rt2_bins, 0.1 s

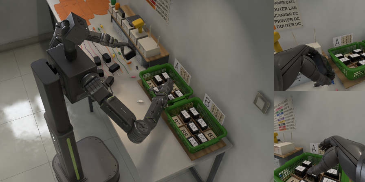R 528 -220 1023, 33 78 -53, 90 -10 42, 66, tips 13 0 105, 18 79 106, 3 78 106, -10 79 102, -23 80 90. L 541 161 992, 18 -61 -77, -94 11 -31, 73, tips 13 4 104, 18 -82 105, 4 -82 105, -10 -81 102, -23 -78 91. Base. Camera -399 -1187 2370, 41 55 -73, 81 -59 1

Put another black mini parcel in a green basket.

0 120 149 132 145 124 141 45 128 128 128 128 128 128 128 128 128 128 128 128 128 128 128 118 113 138 100 122 120 70 128 128 128 128 128 128 128 128 128 128 128 128 128 128 128 128 128 128
